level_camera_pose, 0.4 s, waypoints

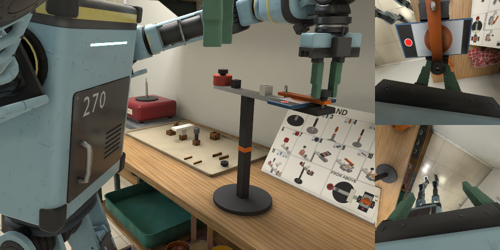R 42 3 440, 0 100 0, -23 0 -97, 110. L 292 120 682, 0 100 0, 97 0 23, 28. Base. Camera 498, 0 27 96, 100 0 0
R511501360500600500477500403110 L573530421500600500597500523028 B500500500

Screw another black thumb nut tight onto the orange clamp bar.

L573530421500600500589500454023
